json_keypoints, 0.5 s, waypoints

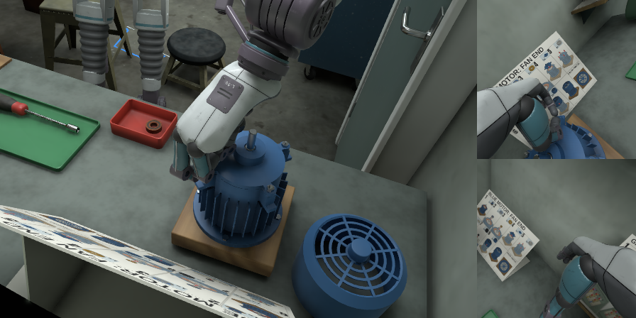R 683 -70 364, 0 0 -100, 100 0 0, 119, tips 21 -14 152, 30 130 154, 6 130 155. L 723 324 180, -7 5 -100, -80 59 8, 0, tips 25 -46 134, 27 -70 136, 9 -56 79. Base. Camera 1102 328 621, -68 6 -73, -4 99 12
{"right": {"points": [682.7, -70.0, 484.3, 613.2, -70.0, 364.3, 752.2, -70.0, 364.3], "thumb": [21.3, -13.6, 151.9], "index": [30.0, 129.6, 153.6], "middle": [5.7, 130.3, 154.5]}, "left": {"points": [730.8, 318.2, 300.1, 714.8, 329.8, 181.3, 730.9, 318.0, 179.7], "thumb": [24.8, -45.9, 134.0], "index": [27.4, -70.4, 136.4], "middle": [9.0, -55.9, 78.5]}, "base": [0.0, 0.0, 0.000]}

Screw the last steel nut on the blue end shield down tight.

{"right": {"points": [682.5, -69.9, 484.3, 613.0, -69.8, 364.3, 752.0, -69.8, 364.3], "index": [30.0, 129.5, 153.6], "middle": [5.7, 130.2, 154.5]}, "left": {"points": [730.1, 319.2, 300.0, 712.1, 332.0, 181.4, 731.6, 317.7, 179.4], "thumb": [24.9, -41.1, 134.0], "index": [27.5, -75.7, 136.5], "middle": [9.0, -55.4, 78.7]}}
